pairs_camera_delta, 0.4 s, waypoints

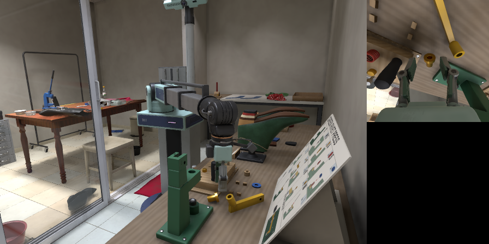R 118 194 755, 1 98 22, 2 22 -98, 51. Base. Camera 420, -3 -98 -22

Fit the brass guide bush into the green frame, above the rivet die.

position x=-2 y=+36 z=+4 rotation rx=+0.0 ry=+1.6 rz=-0.4 | base forward=+0 left=+0 turn_left=+0.0
